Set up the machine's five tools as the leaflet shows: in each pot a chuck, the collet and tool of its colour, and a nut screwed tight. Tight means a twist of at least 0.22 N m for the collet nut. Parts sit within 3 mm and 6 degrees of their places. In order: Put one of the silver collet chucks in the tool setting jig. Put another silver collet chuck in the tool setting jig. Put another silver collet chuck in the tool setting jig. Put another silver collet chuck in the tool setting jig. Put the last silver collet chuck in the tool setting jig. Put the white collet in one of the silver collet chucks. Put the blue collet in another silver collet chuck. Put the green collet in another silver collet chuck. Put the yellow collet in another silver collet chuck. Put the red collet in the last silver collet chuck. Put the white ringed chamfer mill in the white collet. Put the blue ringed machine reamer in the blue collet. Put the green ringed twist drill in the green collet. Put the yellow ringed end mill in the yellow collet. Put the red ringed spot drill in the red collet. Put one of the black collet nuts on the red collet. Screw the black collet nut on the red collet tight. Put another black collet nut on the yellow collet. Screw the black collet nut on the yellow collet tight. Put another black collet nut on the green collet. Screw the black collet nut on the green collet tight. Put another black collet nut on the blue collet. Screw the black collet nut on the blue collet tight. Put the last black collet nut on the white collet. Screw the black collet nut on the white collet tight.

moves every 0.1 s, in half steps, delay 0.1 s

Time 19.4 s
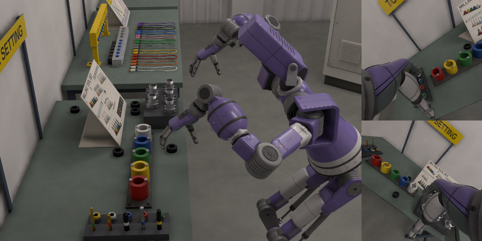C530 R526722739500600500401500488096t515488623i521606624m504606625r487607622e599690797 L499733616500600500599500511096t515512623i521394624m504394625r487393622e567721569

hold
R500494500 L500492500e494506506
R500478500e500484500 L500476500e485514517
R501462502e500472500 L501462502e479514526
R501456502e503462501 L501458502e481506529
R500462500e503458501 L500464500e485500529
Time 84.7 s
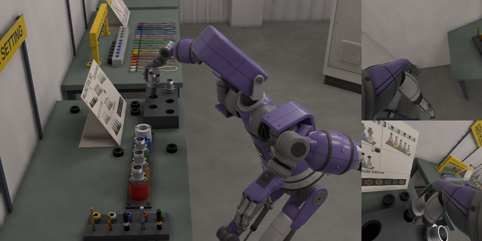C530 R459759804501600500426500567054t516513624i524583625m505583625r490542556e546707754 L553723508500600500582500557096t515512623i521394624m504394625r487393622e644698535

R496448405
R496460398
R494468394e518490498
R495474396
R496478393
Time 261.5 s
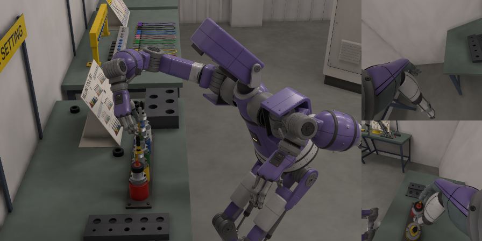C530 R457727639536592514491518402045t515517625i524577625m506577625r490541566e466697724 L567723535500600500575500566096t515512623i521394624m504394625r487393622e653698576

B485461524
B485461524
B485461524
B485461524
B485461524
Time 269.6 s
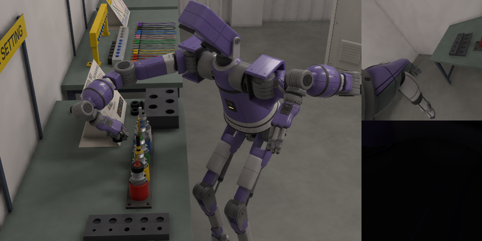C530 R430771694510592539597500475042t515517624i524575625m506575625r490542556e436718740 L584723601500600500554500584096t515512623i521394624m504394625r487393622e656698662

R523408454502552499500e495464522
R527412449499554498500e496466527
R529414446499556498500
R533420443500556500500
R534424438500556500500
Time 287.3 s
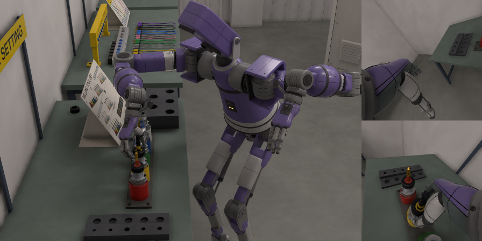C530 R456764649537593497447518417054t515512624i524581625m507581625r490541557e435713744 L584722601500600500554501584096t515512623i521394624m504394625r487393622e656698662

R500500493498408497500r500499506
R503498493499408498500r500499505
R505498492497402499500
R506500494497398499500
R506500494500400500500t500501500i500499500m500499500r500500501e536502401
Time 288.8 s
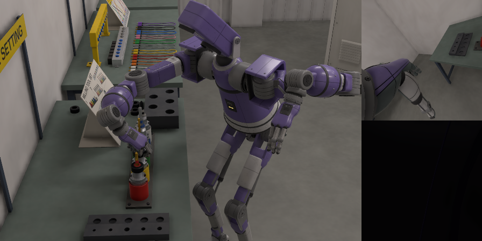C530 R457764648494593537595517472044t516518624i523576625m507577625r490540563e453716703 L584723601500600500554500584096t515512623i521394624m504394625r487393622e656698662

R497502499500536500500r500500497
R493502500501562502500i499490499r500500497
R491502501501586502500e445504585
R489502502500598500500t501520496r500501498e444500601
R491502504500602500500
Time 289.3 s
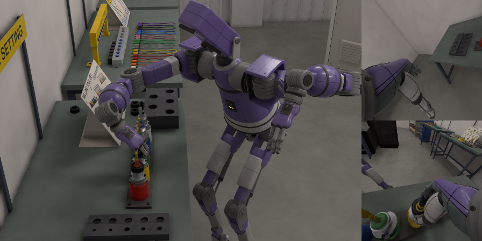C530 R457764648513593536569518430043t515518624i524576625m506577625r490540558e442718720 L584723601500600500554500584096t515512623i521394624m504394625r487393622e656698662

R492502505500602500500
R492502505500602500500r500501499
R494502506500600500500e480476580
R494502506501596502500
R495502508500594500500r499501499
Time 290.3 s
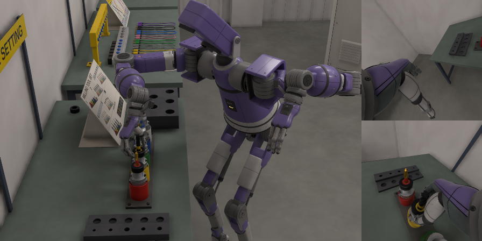C530 R457764649532592479416517448043t515517624i524575625m506576625r489543556e435715742 L584723601500600500554500584096t515512623i521394624m504394625r487393622e656698662

R502500503503594501500t500512498i499494499m500494499
R502500503501576502500t500503500i500499500m500499500
R501500502500544500500t501500500i500502500m500501500
R500500500502498499500t501500500i500503500m500502500
R496502498502456499500t501499500i500503500m500503500e489492535
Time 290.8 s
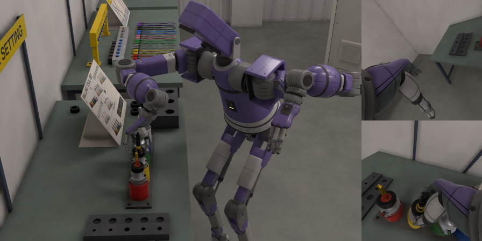C530 R457764649513593464402517507047t514514624i524576625m506577625r489543556e438715730 L584723601500600500554500584096t515512623i521394624m504394625r487393622e656698662

R493502497502424499500t501499500i500503500m500503500
R494500499502406499500t500497500i500504500m500503500
R495498496499398498500i500503500e490498561
R498500494499400498500i500502500
R498498494497402499500t499500500r500498504
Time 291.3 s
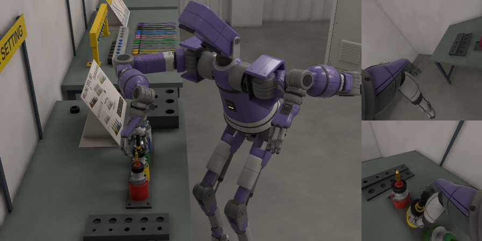C530 R456764649534593485424518438054t515511624i524581625m506581625r489543556e435714744 L584723601500600500554501584096t515512623i521394624m504394625r487393622e656698662

R498498494496406498500t500501500r501497506
R499498491498408497500r501498508
R502498492499408498500t500501500
R503498493499406498500r500500504
R503500493499402498500e519510426
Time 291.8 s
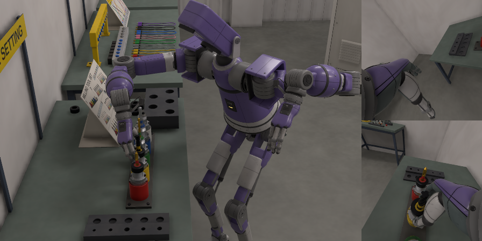C530 R456764648534593517499518402054t515512624i524581625m506581625r490540564e437718737 L584723601500600500554500584096t515512623i521394624m504394625r487393622e656698662

R506500494498400501500
R506498494498400501500t500502500i500498500m500498500
R507500496500400500500t500505500i500495500m500495500
R508502497500402500500
R506500498500416500500t500505500i500495500m501500500
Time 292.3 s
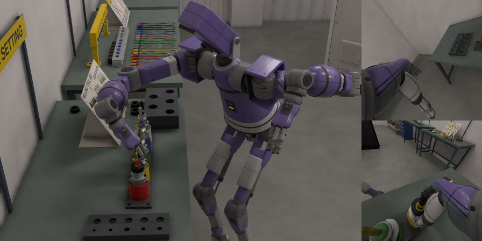C530 R457764647509593537578517439048t515515625i524579625m506579625r490540566e447719711 L584723601500600500554500584096t515512623i521394624m504394625r487393622e656698662

R503500501501440502500t500502500i499499500m500499500e541484442
R501500502501466502500t500510499i499496500m500495499r500501499
Rt501517497i499491499m499491498r500500497
Rt501519496i499489498m500490497
Rt501520496i499488498m500488498r500500497
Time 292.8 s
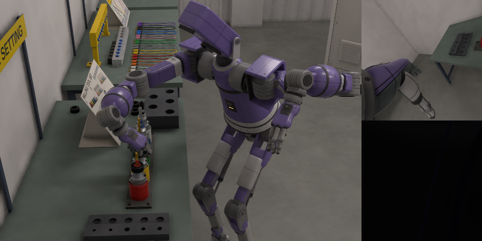C530 R457764647494593537595517472044t515518624i524577626m506578625r490540564e453717703 L584723601500600500554500584096t515512623i521394624m504394625r487393622e656698662

R500500500498502501500i499487498r500500497
R498500501498518501500i499488498m500488498
R496502500501540502500m500489497r500500497
R493502500501568502500
R491502501500590500500t502517497i499491499m500491498r500501497e445508588
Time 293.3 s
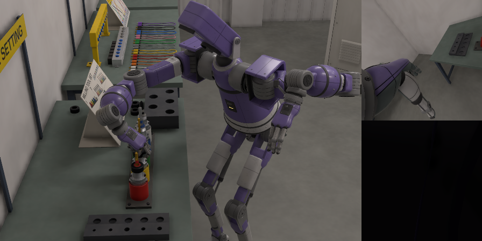C530 R457764647501593538587518454043t514518624i524576626m506577625r490540559e448718711 L584723601500600500554500584096t515512623i521394624m504394625r487393622e656698662

R491502504500600500500t502516497m500492498e446504604
R492502505500600500500t501515497r500501498e455500603
R492502505500602500500i498492498r500501499e464494599
R493500507500602500500t501514497m499492498r500501499e473486591
R495500508500600500500t502516497r500501499e481480574
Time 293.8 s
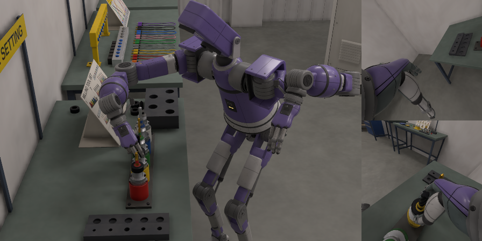C530 R457764648530593523517518403044t515517624i524576625m507577625r490542557e437717736 L584723601500600500554500584096t515512623i521394624m504394625r487393622e656698662

R497500507500596500500t502520496i498490499m499490498r500501499e489480560
R497500507500594500500t502521496i499489499
R499500506500590500500e497502521
R500502507500594500500
R502500506500598500500
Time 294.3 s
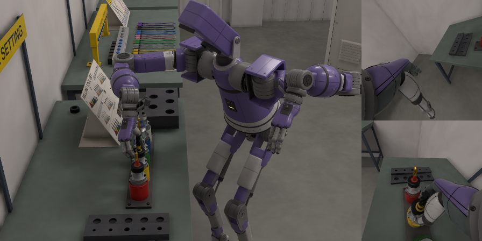C530 R457764648537593491438517424043t515517624i525575626m506576625r490543555e435715745 L584723601500600500554500584096t515512623i521394624m504394625r487393622e656698662

R503500505500602500500t501518497i498491498m500492498
R502500503500602500500t501517497i498492498e513500432
R504500502500590500500t501509499i499496499m500496499
R503500501500570500500t500501500i501500500m500501500
Rt501500500i501501500
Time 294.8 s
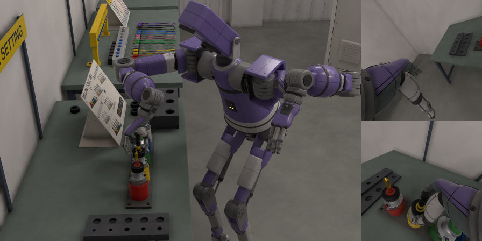C530 R457764649516592465401517498044t514516624i524575625m506576625r490543555e438716731 L584723601500600500554500584096t515512623i521394624m504394625r487393622e656698662

R499500498502490499500t501500500i500502500m500502500
R496500498502450499500t502499500i500503500m500502500e488490541
R493502497502420499500t501498500i500504500m500503500
R495502496502404499500t500497500i500505500m500504500r500499504
R497500495499398498500m500503500r500499505
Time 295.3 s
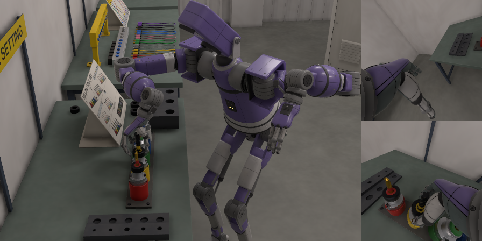C530 R457765648527593474407517467051t515513625i525579625m506579625r490543556e436716740 L584723601500600500554500584096t515512623i521394624m504394625r487393622e656698662

R497498495499398498500t500499500i499502500r500499506e494496539
R497498495499402498500t500501500i499500500r500499506
R497498492499404498500r500499505
R499498491499404498500r500499504
R502498492498404497500
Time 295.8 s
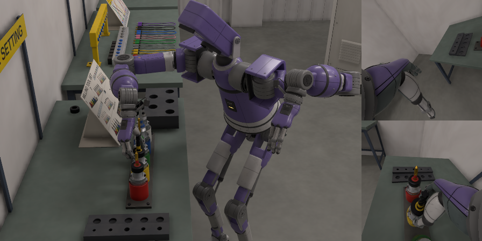C530 R456765648537593506470518406054t515512625i524581625m506582625r490541565e435717742 L584723601500600500554500584096t515512623i521394624m504394625r487393622e656698662

R505498492498400497500
R506500494497400499500
R506500494498400501500e530500407
R507500496500400500500t500504500i500496500m500496500e541494402
R507500496500400500500t500505500i500495500m500495500e553490397
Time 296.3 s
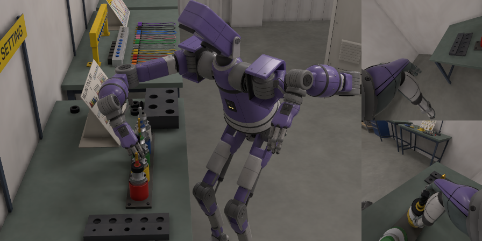C530 R457765648518593533557517420054t515512625i524581625m506582625r490540566e443719719 L584723601500600500554500584096t515512623i521394624m504394625r487393622e656698662

R505500497498408501500i500495500m500495500e555488408
R504498500499426503500t500500499i500499500m501500500
R503500501501450502500t500506499i500497500m500498499r500500499
R501500502501476502500t501514498i499494499m500494498r500500497
R498500501t501520497i499491499m500490498
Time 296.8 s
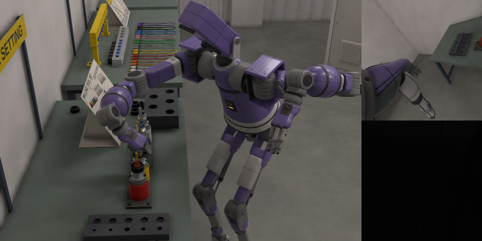C530 R457764647495593537594517471046t516516624i524577625m506578625r490540566e453717703 L584723601500600500554500584096t515512623i521394624m504394625r487393622e656698662

Rr500500497
Rt500519496i499489498m500489498r500500497
R500500500500508500500
R497502499500526500500r500500497
R496502500500550500500t501519496r500500497
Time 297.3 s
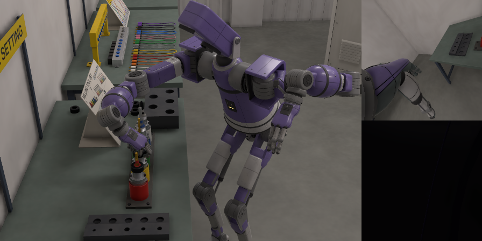C530 R457764648496593537593517468043t515518624i524576625m506577625r490540561e451718705 L584723601500600500554500584096t515512623i521394624m504394625r487393622e656698662

R493502500501576502500e451506572
R491502501501594502500r500501497
R491502504500600500500
R491502504500602500500e458500605
R492502505500602500500t502520496r500501499e467488597
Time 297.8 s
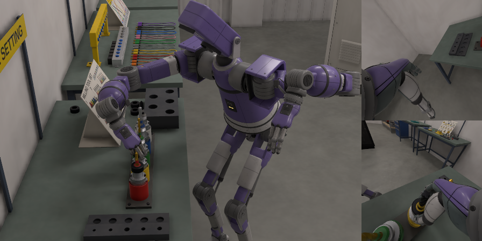C530 R457764648523593530545518412043t515518624i524576625m506577625r490541557e439719729 L584723601500600500554500584096t515512623i521394624m504394625r487393622e656698662

R494502506498600501500e475482587
R494502506498596501500
R495502508500594500500
R497502507500590500500e496500531
R499502506500592500500
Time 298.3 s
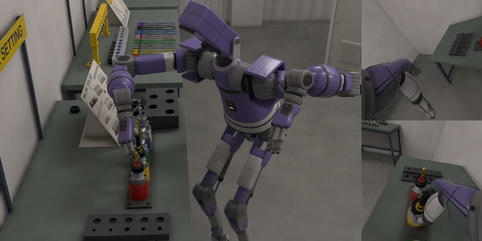C530 R457765648537593501460517410043t516518624i524576625m506577625r490542556e435716745 L584723601500600500554500584096t515512623i521394624m504394625r487393622e656698662

R499502506500596500500
R502500506502598499500
R503500505500602500500
R502500503500600500500t501517497i499493499m500492498r500501500e516504428
R502500503500584500500t500507499i500497499m500497499
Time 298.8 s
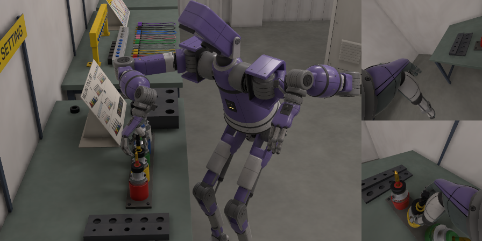C530 R457765649524593471405517475043t516517624i524575625m506576625r490542556e437717735 L584723601500600500554500584096t515512623i521394624m504394625r487393622e656698662

R501500502500558500500t501500500i500501500m500501500r500499500
R500500500502516499500t501500500i500502500m500502500r500499500
R496500498502472499500t501499500i500503500m500502500
R495502496502434499500t501499500i500503500m500503500e484488553
R495502496500412500500t500498500i500504500m500503500
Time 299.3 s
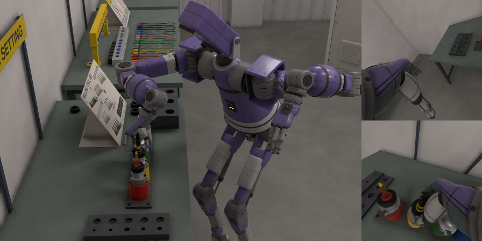C530 R457765648519593468402517492049t516514625i524577625m506578625r490542556e437717735 L584723601500600500554500584096t515512623i521394624m504394625r487393622e656698662

R496500498499400498500t500498500
R495498496499396498500
R498498494499400498500t499499500r500499504e497496528
R499498491499402498500r500499505
R499498491499402498500r500500507
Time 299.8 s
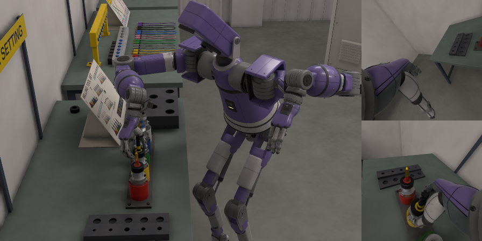C530 R456765649537593496445518418054t516511625i524581625m506581625r490541558e435717744 L584723601500600500554501584096t515512623i521394624m504394625r487393622e656698662

R500500493498404497500t500501500r500499506
R503498493498402497500t500501500r500499505
R503498493497400499500
R506500494498400501500
R506500494498400501500t500501500i499499501m500499501e534496402
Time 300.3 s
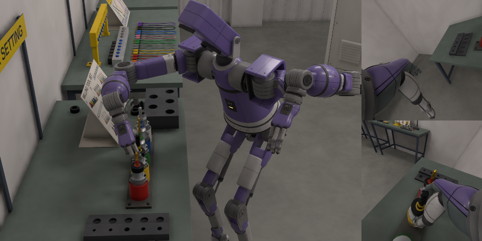C530 R456765648527593526530518406053t515512625i524581625m506581625r490540566e439721728 L584723601500600500554500584096t515512623i521394624m504394625r487393622e656698662

R507500496500398500500m500500501e545488397
R507498496500400500500t500507499i499496500m500497499r500500499e555486398
R506500498500412500500t500503500i500497500m500496500r500500501e555486412
R504500500500434500500t500504499m500497499r500501500
R503500501501462502500t500511499i500494499m500494499r500501498
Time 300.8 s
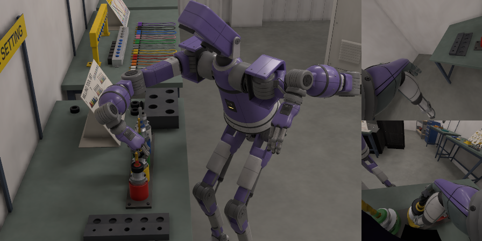C530 R457765647499593537591516462048t516515624i523578626m506578625r490540566e452718705 L584723601500600500554500584096t515512623i521394624m504394625r487393622e656698662

Rt501519497i499491499m500491498r500500497
R498500501499496503500t501520497i499491499m500491498r500500497
Ri499490499m500490498r500500497
Rt500514498i500492499m500491499r500500497
Rt500510498i500494499m500493499r500500497
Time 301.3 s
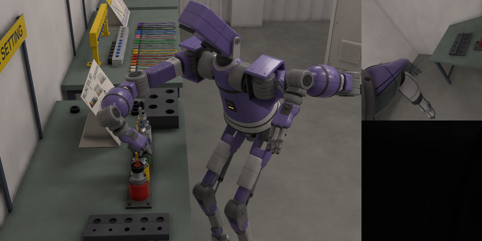C530 R457765647494593537595517472044t516518624i523576626m506577625r490541562e453718703 L584723601500600500554500584096t515512623i521394624m504394625r487393622e656698662

Rt500507499i500496499m500495499r500500497
R498500501500506500500t499504499i500497499m500496499
R497500499500520500500t499503500i500498500m500497500r500501499
R496502500501540502500r500501501
R494502502501562502500t501505500i499497500
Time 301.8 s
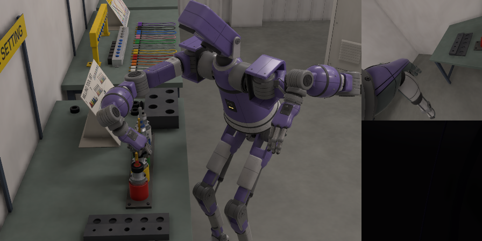C530 R457765647498593537591517463046t515516624i524577625m506578625r490541558e450719707 L584723601500600500554500584096t515512623i521394624m504394625r487393622e656698662

R492502503500576500500m500495499e452508576
R492502503499584498500m500496499e451506591
R492502503500586500500t501503499
R493502504500584500500i500498499r500499501
R494502506500584500500t502504499
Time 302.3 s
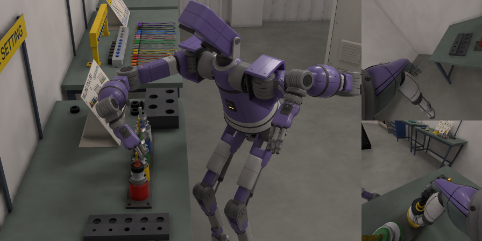C530 R456765648522593530544518412046t514516624i524577626m507577625r490542560e439720728 L584723601500600500554500584096t515512623i521394624m504394625r487393622e656698662

R496500505500584500500t502508499i499496499m500496499
R497500507499586498500t503512499i499494500m499493499r500501498e483482566
R499500506497586499500t503515498i499492499m499492498
R502500506500586500500t506522496i499489498m499490497
R506500506500584500500t509535490i498481496m500485495
